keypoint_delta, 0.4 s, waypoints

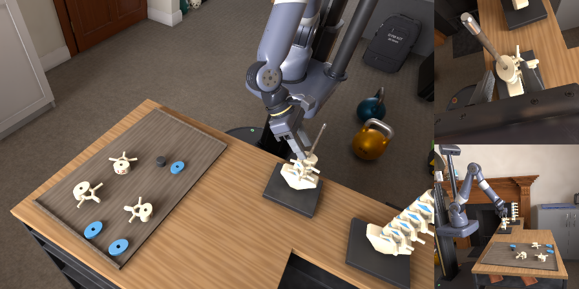R 283 545 520, 61 73 -30, -44 0 -90, 46. Base. Camera 716, 7 73 68, 100 -9 0

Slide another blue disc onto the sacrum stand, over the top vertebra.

R367502484480500425425501459 B500500500
